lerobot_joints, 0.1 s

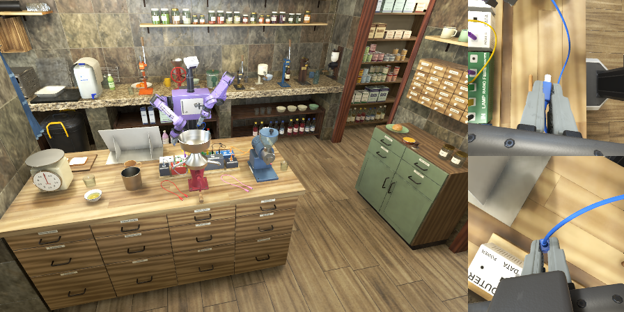R joints 117 11 47 59 85 125 -53, 560 -181 135, -32 -28 -90, -65 76 0, 11. L joints 150 15 35 92 18 -72 127, 489 26 243, -7 -45 -89, -99 15 1, 11. Torso joints 761. Base. Camera 2397 -124 1128, -83 19 -53, 21 98 1
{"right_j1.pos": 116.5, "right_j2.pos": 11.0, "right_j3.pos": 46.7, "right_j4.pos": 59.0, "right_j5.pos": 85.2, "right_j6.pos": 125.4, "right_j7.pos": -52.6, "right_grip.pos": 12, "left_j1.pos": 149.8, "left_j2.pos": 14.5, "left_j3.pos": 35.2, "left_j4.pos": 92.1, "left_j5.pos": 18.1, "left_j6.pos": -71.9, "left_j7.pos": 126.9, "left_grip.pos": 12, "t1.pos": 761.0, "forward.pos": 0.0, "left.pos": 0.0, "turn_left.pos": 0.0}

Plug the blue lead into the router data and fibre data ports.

{"right_j1.pos": 113.8, "right_j2.pos": 0.7, "right_j3.pos": 39.0, "right_j4.pos": 46.4, "right_j5.pos": 80.2, "right_j6.pos": 128.9, "right_j7.pos": -78.9, "right_grip.pos": 0, "left_j1.pos": 149.8, "left_j2.pos": 14.5, "left_j3.pos": 35.2, "left_j4.pos": 92.1, "left_j5.pos": 18.1, "left_j6.pos": -71.9, "left_j7.pos": 126.9, "left_grip.pos": 0, "t1.pos": 761.0, "forward.pos": 0.0, "left.pos": 0.0, "turn_left.pos": 0.0}
